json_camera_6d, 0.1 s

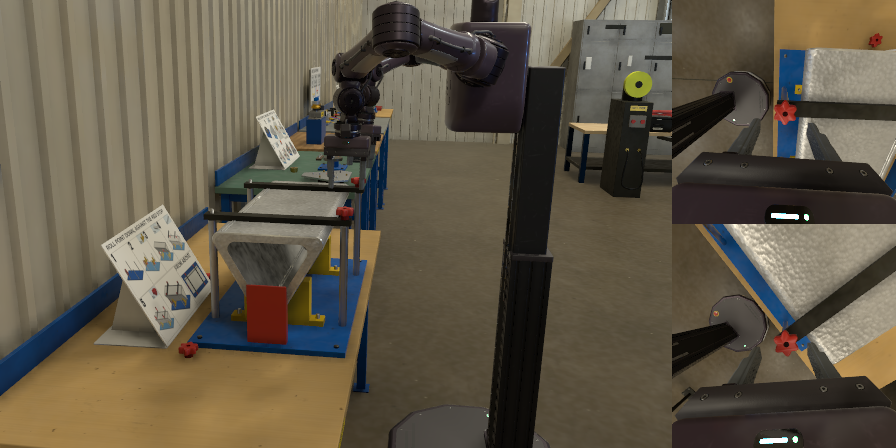R 73 -191 1992, -9 98 17, -77 -18 61, 66. L 26 -101 1608, -2 97 26, -99 -6 16, 66. Base. Camera 715, 2 -96 -27
{"right": {"position": [0.073, -0.191, 1.992], "rotation": [-0.630, 0.074, -0.773, -0.771, -0.181, 0.611], "gripper": 0.066}, "left": {"position": [0.026, -0.101, 1.608], "rotation": [-0.167, 0.249, -0.954, -0.986, -0.062, 0.156], "gripper": 0.066}, "base": [0.000, 0.000, 0.000]}

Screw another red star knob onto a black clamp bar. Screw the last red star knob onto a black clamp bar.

{"right": {"position": [0.074, -0.210, 1.987], "rotation": [-0.607, 0.008, -0.794, -0.784, -0.171, 0.597], "gripper": 0.066}, "left": {"position": [0.027, -0.110, 1.607], "rotation": [-0.156, 0.245, -0.957, -0.987, -0.063, 0.145], "gripper": 0.066}, "base": [0.000, 0.000, 0.000]}
